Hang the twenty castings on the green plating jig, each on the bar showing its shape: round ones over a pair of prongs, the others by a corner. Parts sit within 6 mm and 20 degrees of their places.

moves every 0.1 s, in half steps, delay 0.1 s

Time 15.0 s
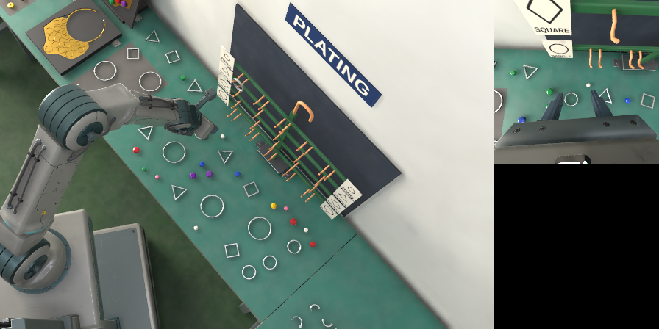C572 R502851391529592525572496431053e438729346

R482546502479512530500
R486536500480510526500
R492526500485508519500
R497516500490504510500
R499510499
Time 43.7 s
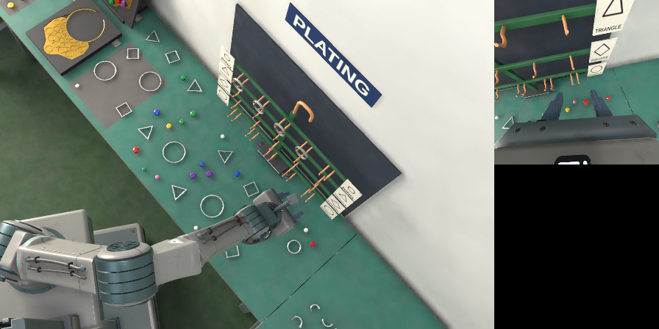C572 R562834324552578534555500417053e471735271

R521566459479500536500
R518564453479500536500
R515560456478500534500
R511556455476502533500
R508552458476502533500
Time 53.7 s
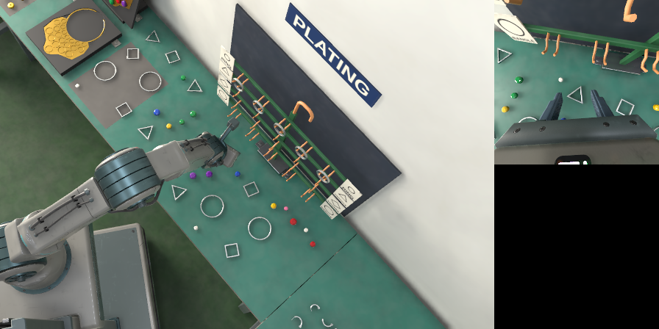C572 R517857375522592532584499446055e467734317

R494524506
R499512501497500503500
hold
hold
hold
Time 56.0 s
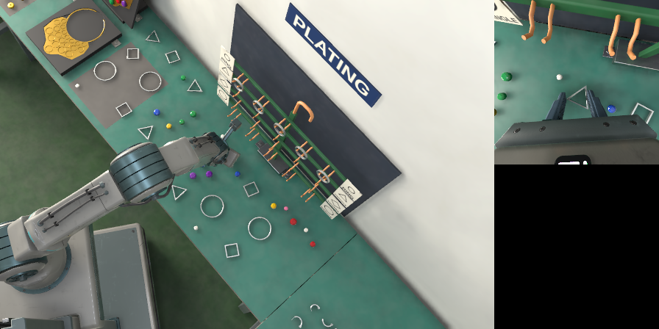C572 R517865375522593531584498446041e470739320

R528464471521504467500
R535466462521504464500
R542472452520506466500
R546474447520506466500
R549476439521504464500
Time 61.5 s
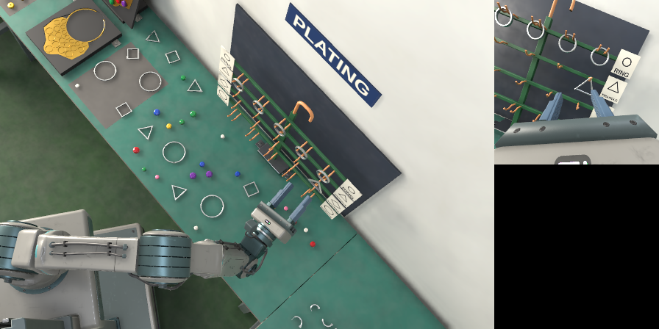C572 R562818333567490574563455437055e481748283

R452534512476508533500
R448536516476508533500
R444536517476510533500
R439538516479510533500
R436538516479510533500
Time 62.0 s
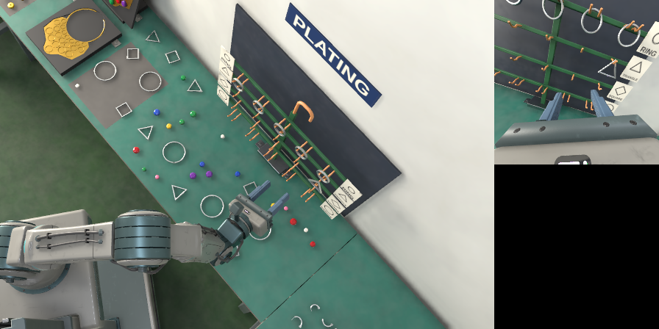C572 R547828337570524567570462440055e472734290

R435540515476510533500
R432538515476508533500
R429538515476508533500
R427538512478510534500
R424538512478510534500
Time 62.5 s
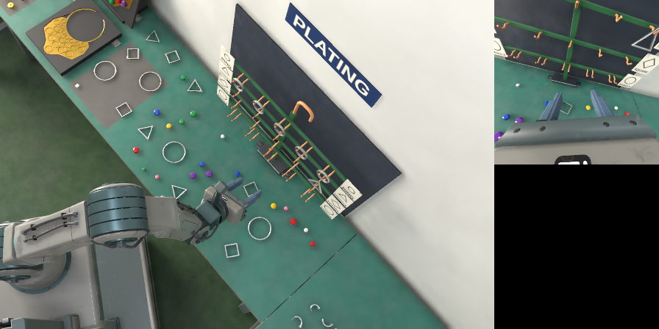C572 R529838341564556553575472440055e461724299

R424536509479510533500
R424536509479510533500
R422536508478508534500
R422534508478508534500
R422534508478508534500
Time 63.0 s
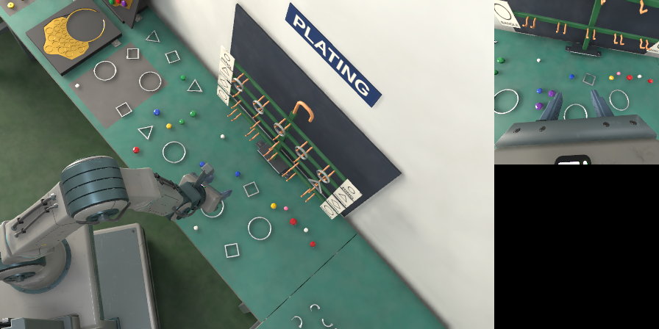C572 R509847343546581535576484438055e453718308

R425532508478508534500
R427530506478508534500
R431528505479508533500
R434528505479510533500
R442528502478510534500
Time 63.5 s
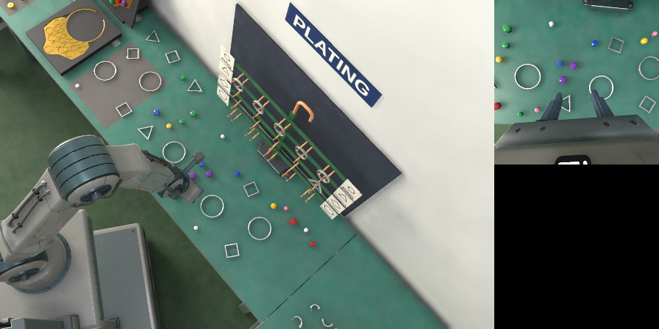C572 R490855345521597515574494434055e449718316

R451526502478508531500
R463524500482506527500
R476520499486506520500
R490514499492504511500
R497510500
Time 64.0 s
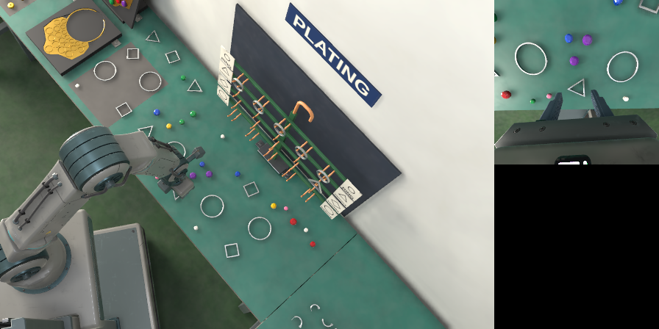C572 R482861345501600500571500430055e453723321

hold
hold
hold
R501514501
R501530501
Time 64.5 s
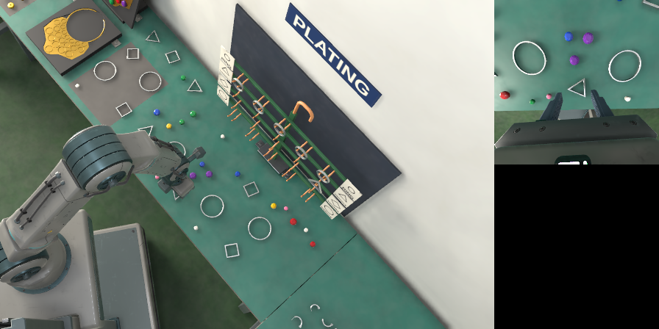C572 R482862345501600500571500430055e454724322

R501538501
R500536500
R500526500
R500514500
R500504500
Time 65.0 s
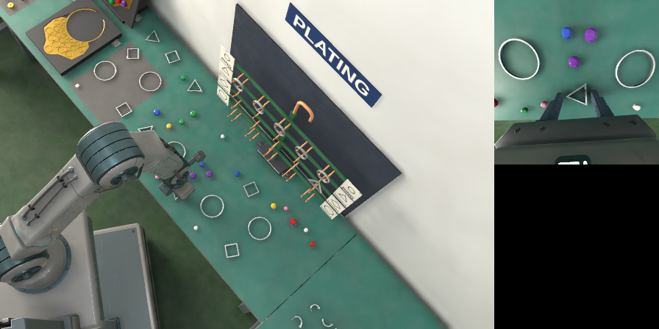C572 R482870346500600500571500430055e458729326

hold
R500500500499500501475
hold
hold
hold
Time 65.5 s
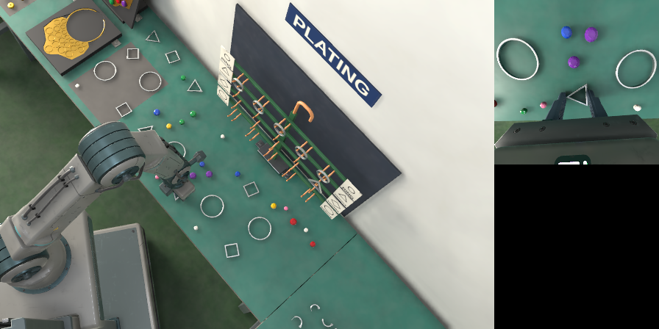C572 R482870345500600500571500430041e458730326

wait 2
R500486500
R501474501501500499500
R513466501506498491500
R527466501511496483500
R541466501515494476500
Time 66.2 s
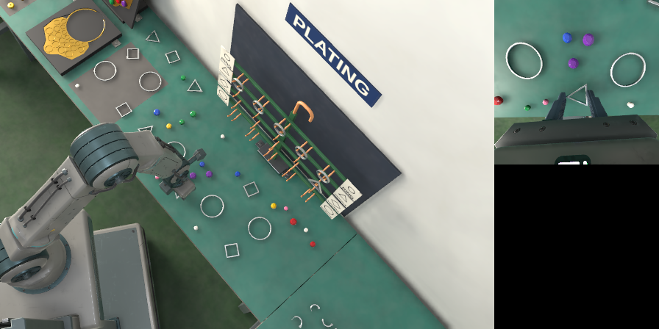C572 R485864346506600503572498431041e454725323

R552464501518492470500
R559458502520490466500
R562456502521490464500
R565454502521490464500
R569452501520492466500
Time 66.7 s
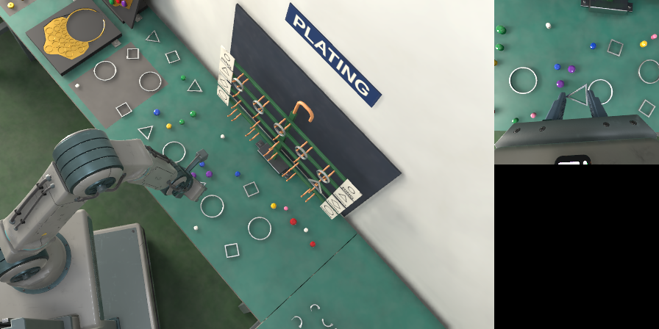C572 R500853346533592522576488436041e450719317

R569450501520492466500
R569448501518492464500
R571446499519492463500
R571446499519492463500e514502472
R571446499520492466500e518504470
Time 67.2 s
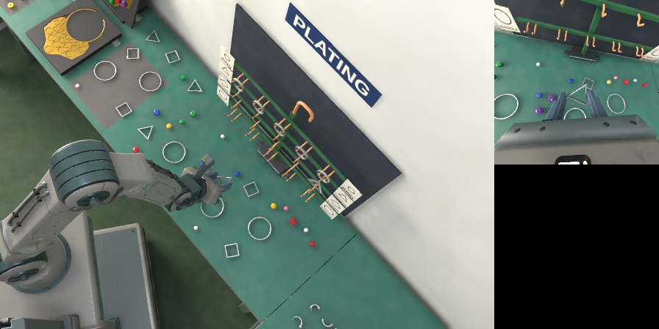C572 R518840346558572539574474438041e450718311

R569444501520492466500
R569442501518492464500
R568442499519492463500
R565444499519492463500
R561446498520492466500
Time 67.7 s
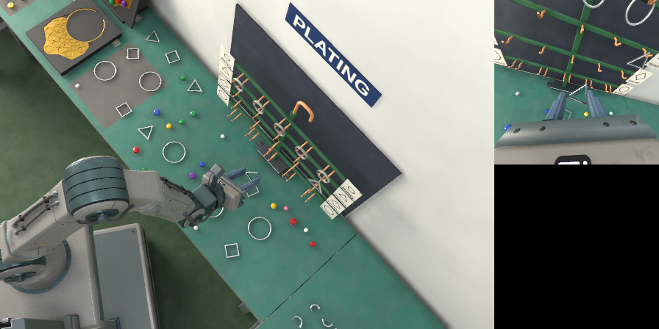C572 R536825346573543554569461438041e456721306

R558446498520490466500
R552448498520490466500
R547454498518492464500
R540458500518494467500
R531470503515494473500
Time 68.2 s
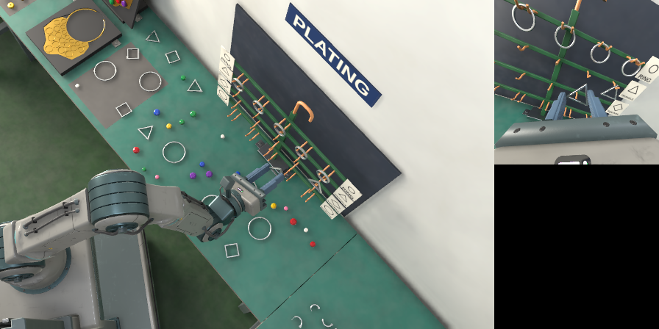C572 R549812345576511564560451436041e465728303

R521482504511496480500
R514492506506498489500
R509496506
hold
hold
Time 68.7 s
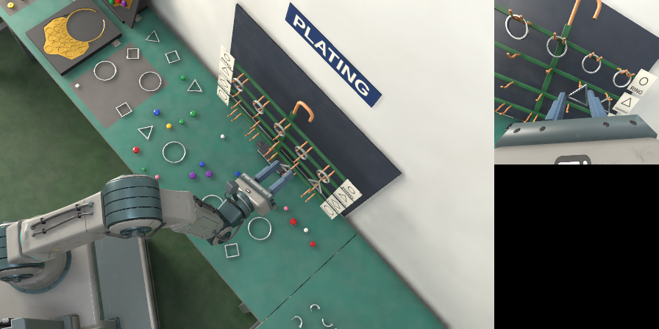C572 R553810346575500566557449435041e469732303

hold
R509494511
R519492521501498499500
R527496527e509510503
R526506522
R520514517
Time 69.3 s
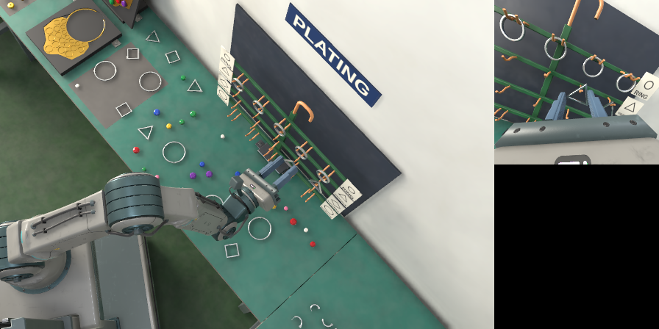C572 R557809350575499566557449435041e471734304

R511522511
R506520506
R501512501
hold
R499502499
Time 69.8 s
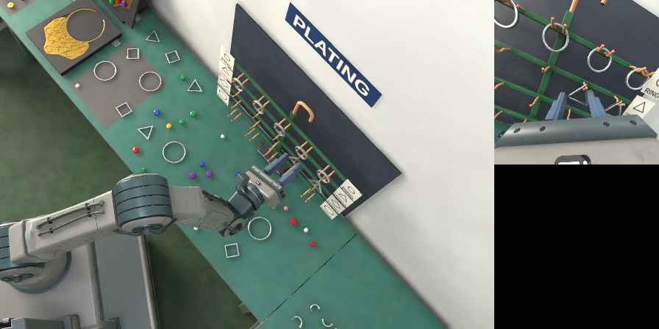C572 R559813352575499566557449435041e473737305

hold
hold
R500500500500500500514
hold
hold
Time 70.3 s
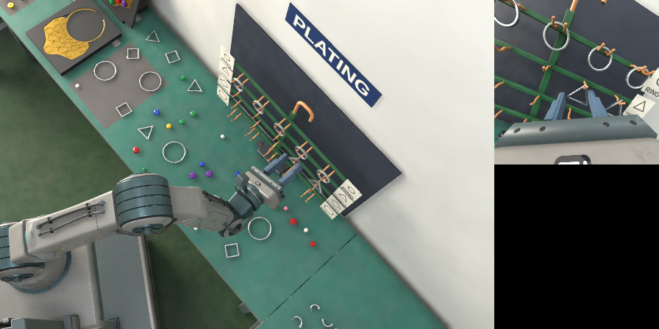C572 R559813352575500566557449435055e473737305

hold
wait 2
R487498490
R476500482499500501500
R460506481493500507500
R449514492487500513500
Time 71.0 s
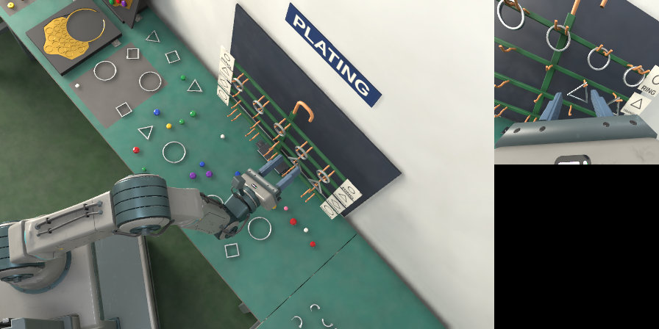C572 R555814349575502566558449436055e471735304

R438522506482500519500
R431530516478498523500
R427538526475498529500
R424542535473498530500
R420546545472498529500
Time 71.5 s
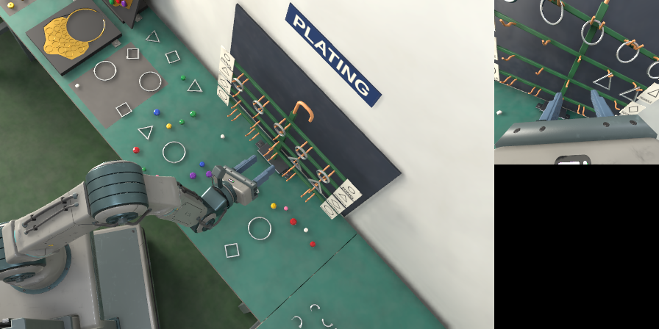C572 R537822354571531564569452447055e460724309

R418548549472498529500
R416548552471498530500
R411548550471498530500
R407548549471498530500
R404550549471498530500
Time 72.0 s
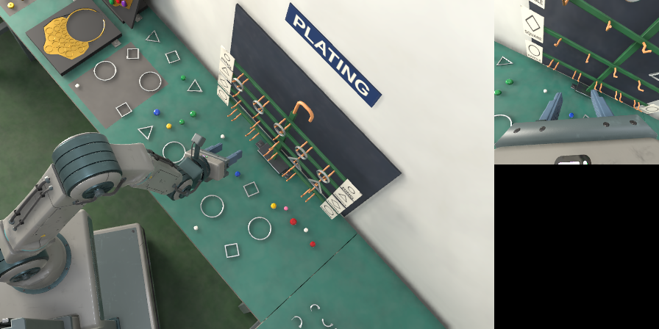C572 R514835367557563553582460459055e448719319

R403548548472498529500
R400546545473498530500
R399544540472498531500
R397542539472498531500
R397542539472498529500
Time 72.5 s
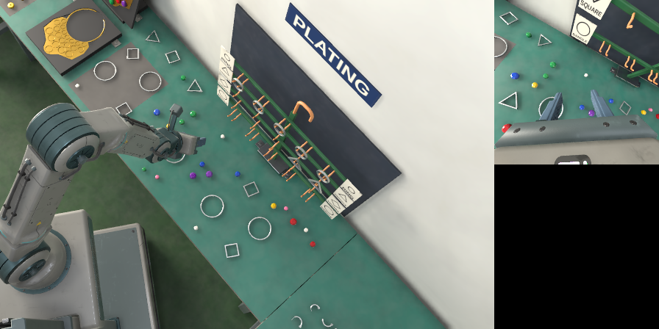C572 R488847379536587535592475469055e437718331

R399540538472498529500
R401536535471498530500
R406534531471498530500
R414532528473500527500
R427532523476500524500
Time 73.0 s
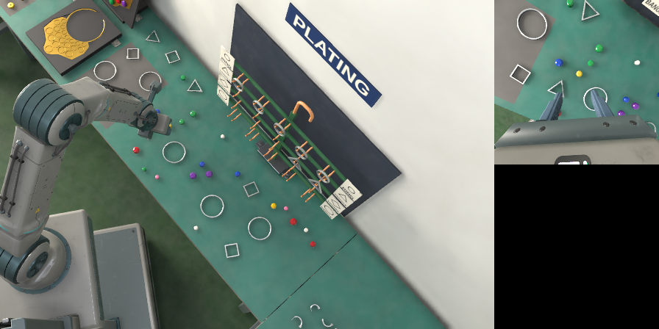C572 R463856388511599512596492474055e430723344

R448528516480498520500
R469522509483498514500
R487514504490500507500
R496510501
hold
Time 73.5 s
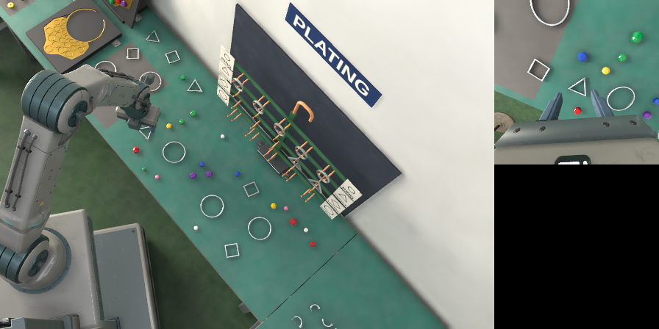C572 R455861391500600500597500475055e431729350

hold
hold
R500514500
R501530501501500501500
R501540501
R503536500
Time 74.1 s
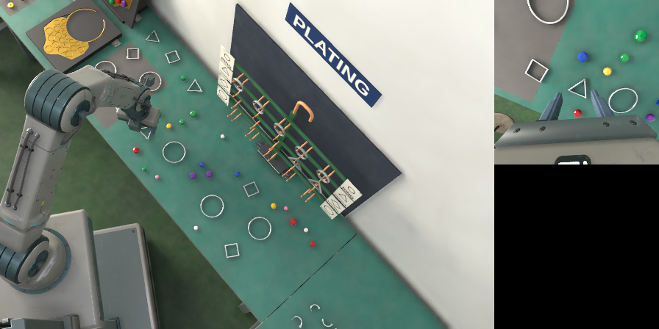C572 R456865391500600500597500475055e433732353

R501526499
R500514500
hold
hold
R500500500500500500475
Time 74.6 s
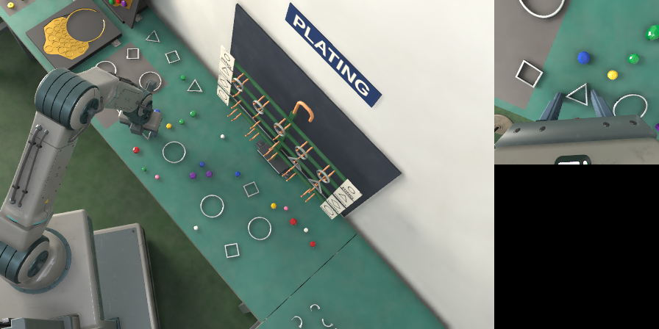C572 R456870391500600500597500475055e434735354

hold
hold
hold
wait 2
R500486500
R503472500501500499500
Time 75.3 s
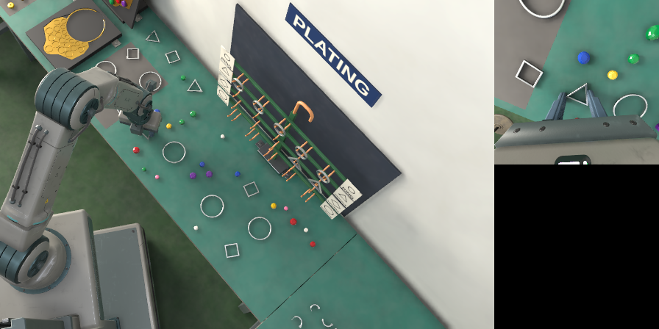C572 R456869391500600500597500475041e434734354

R517464497506500494500
R532464495513502490500
R549462492520502483500
R562458491524500479500
R572456489527500476500
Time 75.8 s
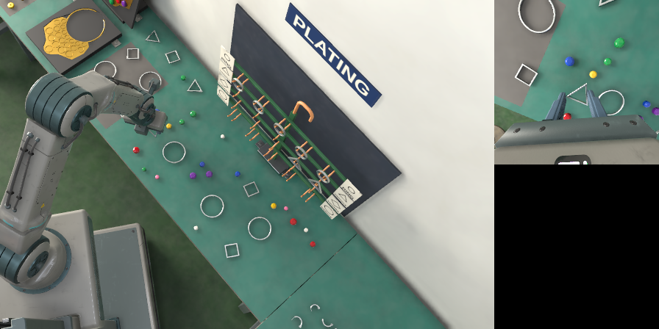C572 R465860390511599513596493474041e433726346

R582452485528502474500
R588448482529502473500
R590446479531502471500
R593446477529502470500
R596444474527504470500
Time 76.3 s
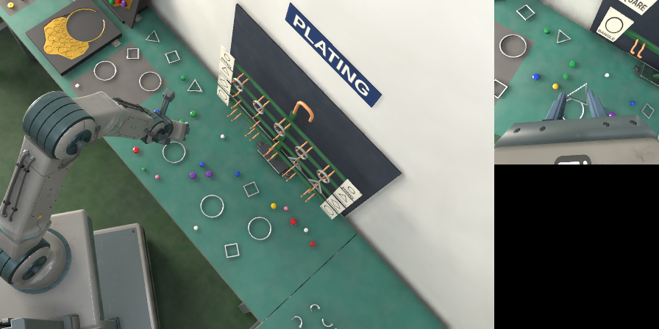C572 R488846384535586537592476468041e437719333

R595442472527504470500e531488449
R594442469527504470500e533492449
R593442465528504469500
R589444464528504469500
R582444460527504470500
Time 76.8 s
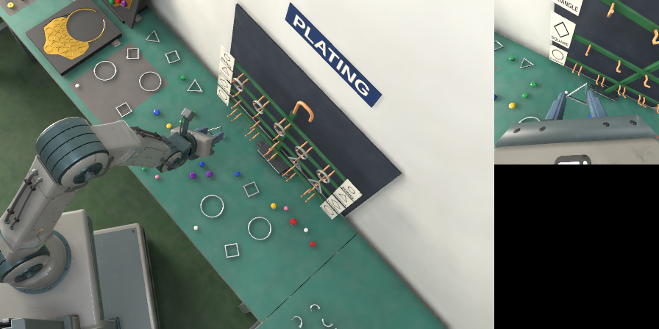C572 R512831376557562553582461458041e445717320

R577444458527502470500
R568446457528502469500
R560448456528502469500
R553452457527502470500
R548456463528502471500
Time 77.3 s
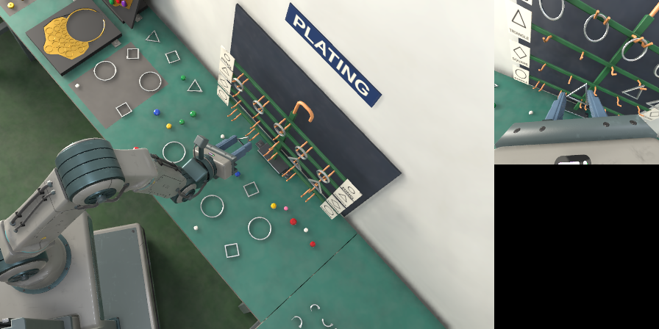C572 R529818364571531563569452446041e453720313

R544462473528502471500
R538468481525500471500
R532476493520500477500
R525484500515500484500
R516492507508500491500
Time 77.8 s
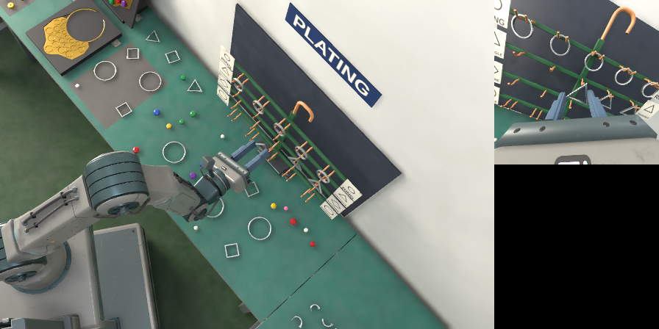C572 R539810360575502566558450436041e463728312

R509498506
hold
hold
R511496511
R523494522
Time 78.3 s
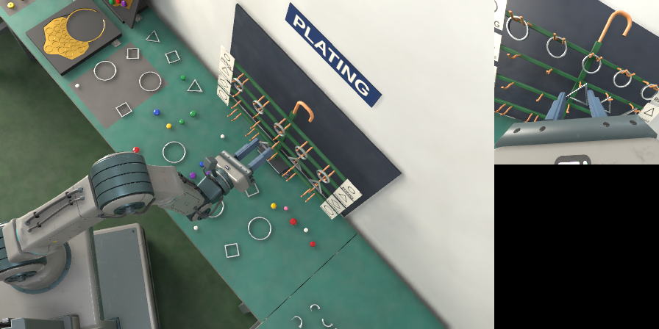C572 R541810361575500566557450435041e464729312

R527498527
R524506524e513514504
R519514518
R513520510
R506520506
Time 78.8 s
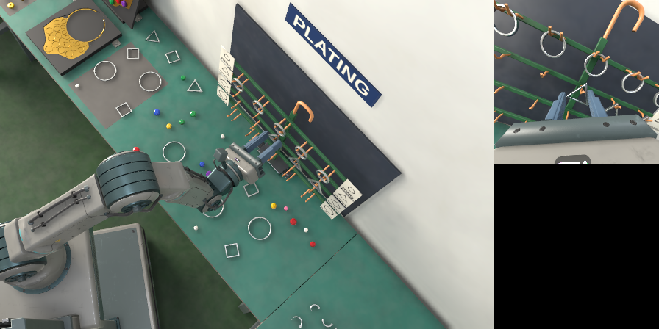C572 R546812367575500566557450435041e467733314

R501512501
R499506499
hold
hold
R500500500
R500500500500500500514
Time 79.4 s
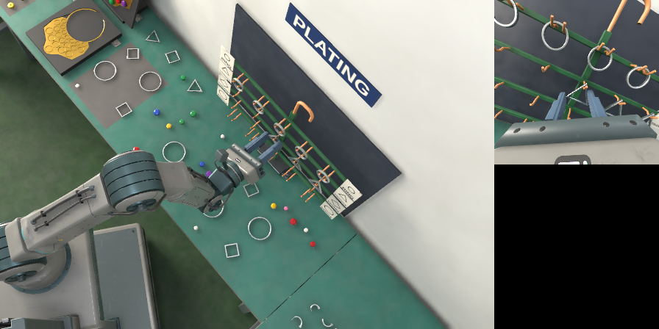C572 R547813367575500566557450435041e468734315

hold
hold
hold
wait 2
R487500490
R476502479
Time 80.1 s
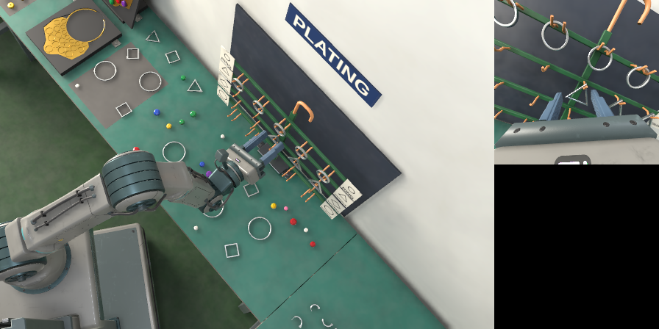C572 R546814366575500566557450435055e468734314

R471510472499500510500
R473524471497500520500
R474536472497502528500
R474546475496504533500
R474554483495504537500
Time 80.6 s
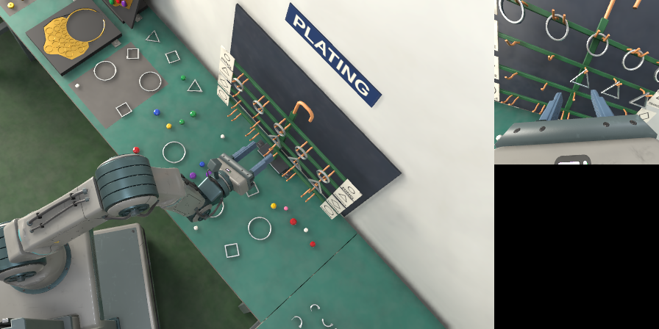C572 R539821359575515565565460435055e465730311

R476558490492504540500
R476560499493504541500
R475560509493504541500
R470560519492506540500
R469556529490506538500
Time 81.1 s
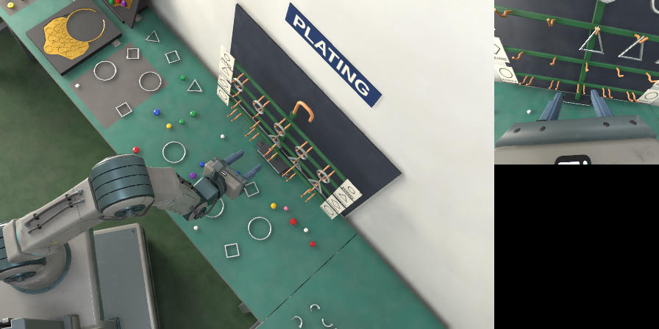C572 R532836360566544560573481434055e464729312

R464552537490508538500
R459548544490508538500
R452542554490510538500
R450538560488512538500
R444534568488514535500
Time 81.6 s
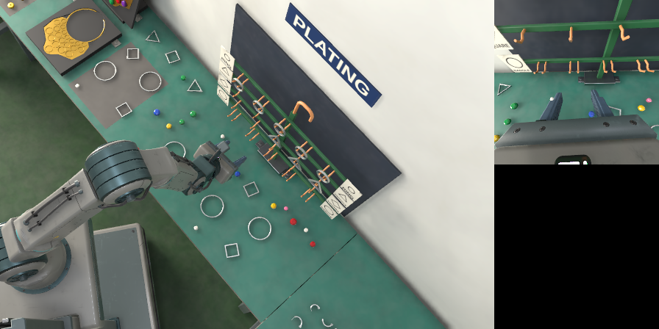C572 R521848372551569550570500428055e461729319

R440528575488516535500
R437524581488520533500
R439520585488524530500
R441516591489526526500
R446512595490528521500
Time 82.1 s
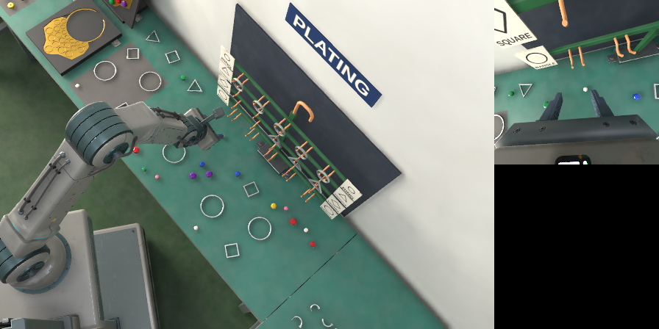C572 R506854394537586534553511416055e448731341

R451510598490532518500
R460508601490534516500
R468508598490536510500
R475508591490536507500
R479510581490536504500
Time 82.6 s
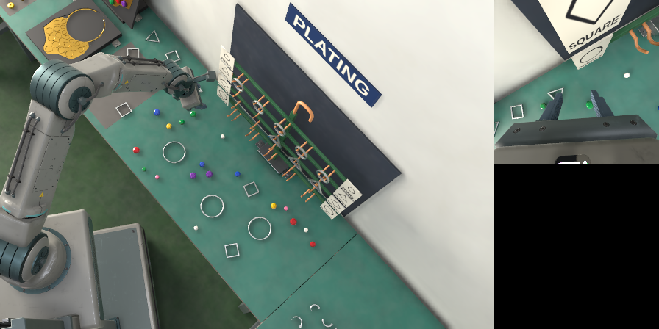C572 R496857419533593516523508403055e425745367

R486512568490534502500
R491514547489528500500
R495516528490520499500
R500512511
R501508504499504499500
